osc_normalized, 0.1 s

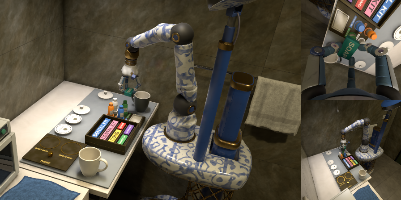R 384 -120 1017, 1 1 -100, 100 0 1, 44, tips 0 -33 147, 23 16 145, -23 16 145. Base. Camera -69 1313 1798, 19 -85 -48, -95 -28 11

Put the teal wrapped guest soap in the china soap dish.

[-0.091, 0.043, -0.087, 0.000, 0.000, 0.000, 0.59, 0.000, 0.000, 0.000, 0.000, 0.000, 0.000, 0.000, 0.000, 0.000, 0.000, 0.000, 0.000]
